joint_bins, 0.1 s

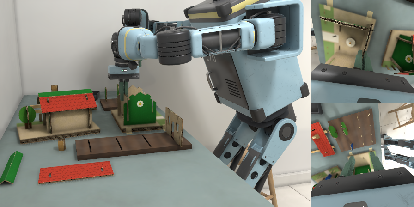R joints 108 59 -73 127 95 -102 -22, 390 -255 187, -1 -1 -100, -100 0 1, 47. L joints 106 9 -88 87 82 -90 -12, 481 -18 92, 0 0 -100, 100 0 0, 3. Torso joints 429. Base. Camera 695 1144 361, -27 -93 -24, -96 28 1

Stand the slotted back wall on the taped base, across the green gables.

128 128 128 128 128 128 128 108 127 128 128 128 127 129 128 2 128 128 128 128
